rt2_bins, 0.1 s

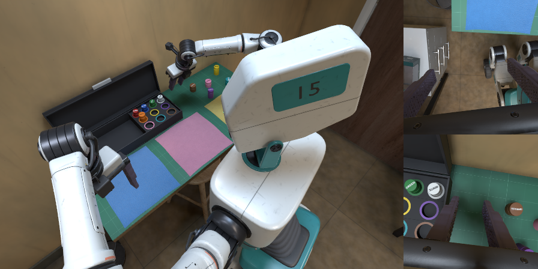R 619 -260 894, 42 -7 -91, -18 -98 0, 43. L 305 318 1067, 0 0 -100, 0 -100 0, 128. Base. Camera -20 366 1646, 38 -48 -79, -80 -60 -2

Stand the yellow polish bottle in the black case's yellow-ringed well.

0 126 111 128 128 128 128 170 128 128 128 128 128 128 0 128 128 128
